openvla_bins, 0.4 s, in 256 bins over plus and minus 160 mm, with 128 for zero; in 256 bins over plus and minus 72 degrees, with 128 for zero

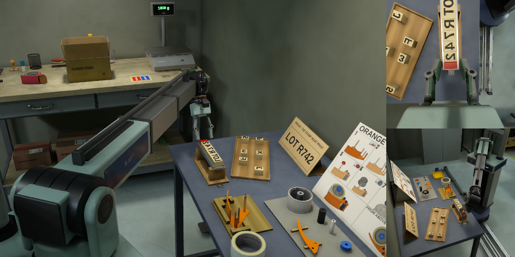R 44 30 1433, 14 99 -4, -96 12 -26, 42. Base. Camera 773, 0 -90 -44

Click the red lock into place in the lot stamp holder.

128 128 127 128 128 128 5 128 128 128
